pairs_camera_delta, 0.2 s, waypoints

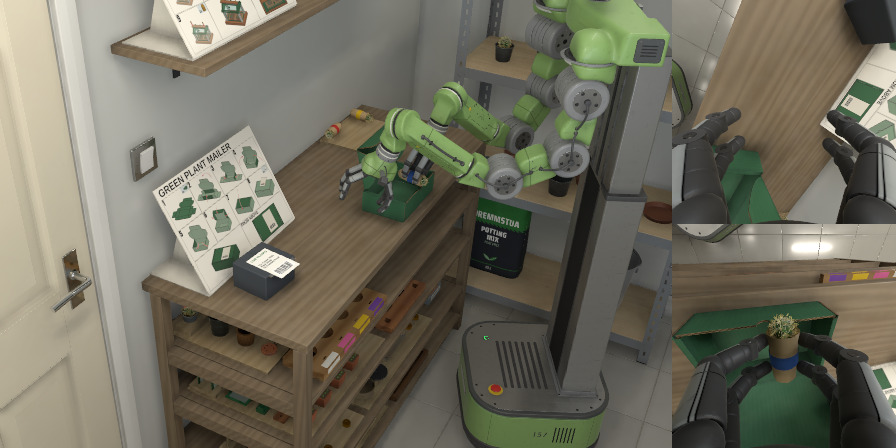R 227 -144 2414, -36 81 47, -45 29 -84, 29, tips 18 -23 146, 18 22 146, -18 23 146, -18 -23 146. L 70 -69 2236, -40 72 57, -92 -31 -25, 96, tips 18 56 147, 18 -56 147, -18 -55 147, -18 56 146. Base. Camera 1306, 2 -84 -55

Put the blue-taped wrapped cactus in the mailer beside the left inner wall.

R: position x=-41 y=+15 z=-6 rotation rx=-3.4 ry=-1.3 rz=+0.9 grip=-15 thumb thumb_x=+0 thumb_y=+9 thumb_z=-3 index index_x=+0 index_y=-13 index_z=-5 middle middle_x=+0 middle_y=-12 middle_z=-4 ring ring_x=+0 ring_y=+13 ring_z=-4 | L: position x=+0 y=+0 z=+0 rotation rx=+0.0 ry=+0.1 rz=+0.0 grip=-1 thumb thumb_x=+0 thumb_y=+0 thumb_z=+0 index index_x=+0 index_y=+0 index_z=+0 middle middle_x=+0 middle_y=-1 middle_z=+0 ring ring_x=+0 ring_y=+0 ring_z=+0 | base forward=+0 left=+0 turn_left=+0.0
